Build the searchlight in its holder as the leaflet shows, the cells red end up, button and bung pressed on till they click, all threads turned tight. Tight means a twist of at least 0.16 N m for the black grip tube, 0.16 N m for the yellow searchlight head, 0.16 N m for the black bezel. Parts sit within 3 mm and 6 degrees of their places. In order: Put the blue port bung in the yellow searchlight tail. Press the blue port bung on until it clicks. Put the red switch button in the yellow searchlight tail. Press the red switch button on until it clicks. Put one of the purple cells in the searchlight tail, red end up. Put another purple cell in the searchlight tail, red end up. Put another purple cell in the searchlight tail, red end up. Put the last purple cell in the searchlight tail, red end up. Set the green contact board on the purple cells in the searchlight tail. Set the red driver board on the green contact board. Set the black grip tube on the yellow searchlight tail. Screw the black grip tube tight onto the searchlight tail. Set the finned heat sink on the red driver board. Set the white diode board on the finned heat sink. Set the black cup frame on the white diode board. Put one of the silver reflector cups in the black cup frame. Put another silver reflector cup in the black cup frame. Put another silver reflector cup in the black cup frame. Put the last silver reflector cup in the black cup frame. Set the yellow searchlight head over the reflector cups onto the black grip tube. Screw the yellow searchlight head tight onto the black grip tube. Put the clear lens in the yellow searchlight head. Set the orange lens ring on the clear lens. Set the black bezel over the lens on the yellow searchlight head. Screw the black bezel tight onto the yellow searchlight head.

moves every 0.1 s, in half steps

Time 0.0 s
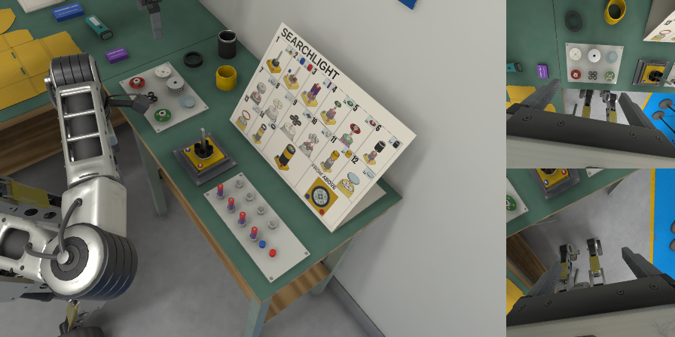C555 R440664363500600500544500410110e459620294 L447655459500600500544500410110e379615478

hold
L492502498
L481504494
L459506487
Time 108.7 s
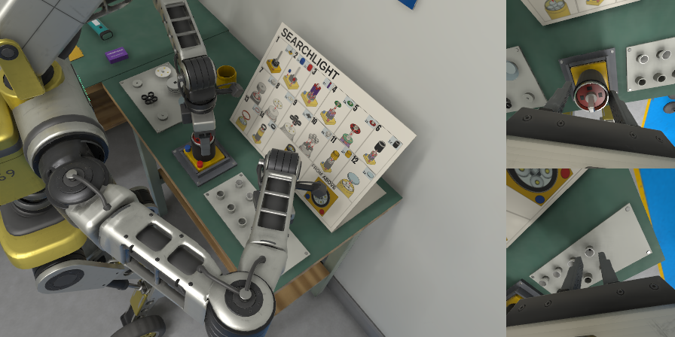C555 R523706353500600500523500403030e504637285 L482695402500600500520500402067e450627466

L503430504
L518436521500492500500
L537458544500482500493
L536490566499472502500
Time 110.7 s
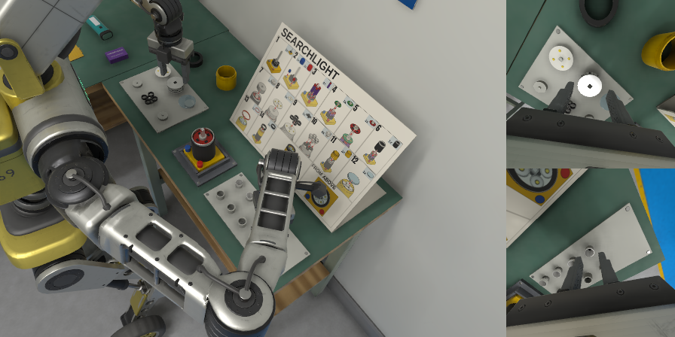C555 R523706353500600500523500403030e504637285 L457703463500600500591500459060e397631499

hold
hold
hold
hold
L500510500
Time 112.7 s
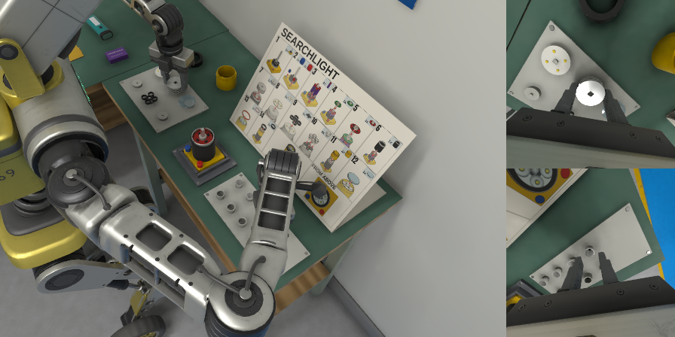C555 R523706353500600500523500403030e504637285 L457710463500600500591500460047e399634499

L500500500
hold
L500498500
L500488500
L502472497
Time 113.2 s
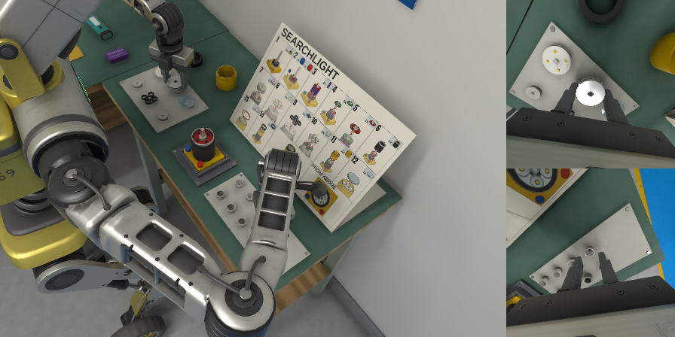C555 R523706353500600500523500403030e504637285 L457708463500600500591500459047e398634499

L511460472e521476496
L521452445
L530452425
L534454414
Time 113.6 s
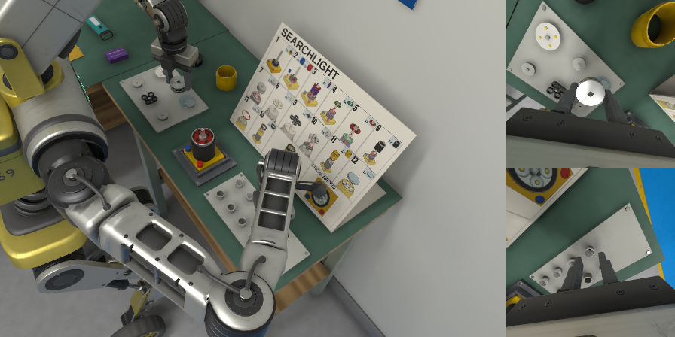C555 R523706353500600500523500403030e504637285 L462698450500600501591500460047e407629497

L536456410
L537456409e584470460
L537458409e581466453
L537458409e579470445
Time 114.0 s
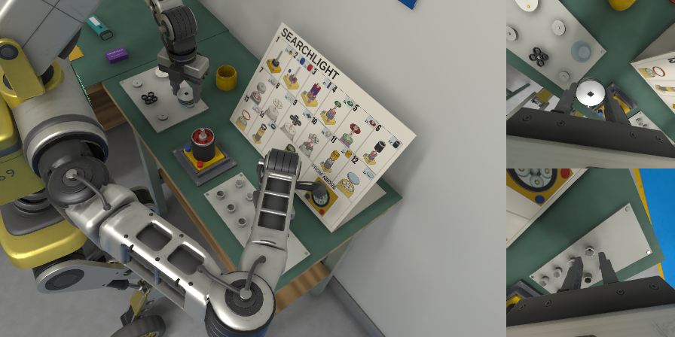C555 R523706353500600500523500403030e504637285 L470688430500600501591500460047e426622488

L536456410e572472441
L536456410e566474438
L536458415e558474436
L532466422
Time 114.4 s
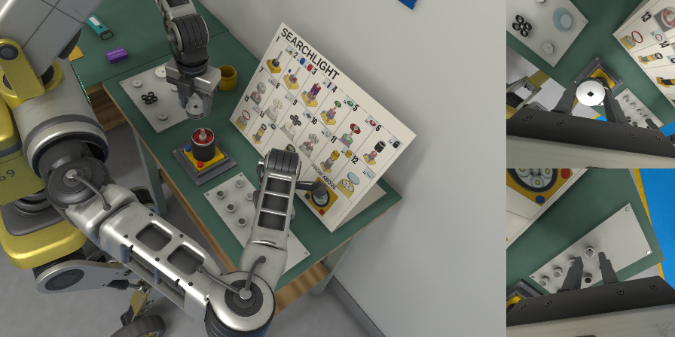C555 R523706353500600500523500403030e504637285 L477680413500600501591500460047e441616474

L526482437
L519500453
L510512474
L503516490
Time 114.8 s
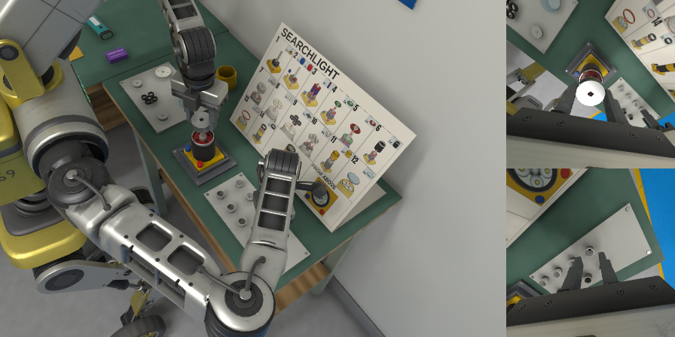C555 R523706353500600500523500403030e504637285 L482679402500600500591500460047e448616465

L500510500
hold
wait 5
L500502500
L501506498
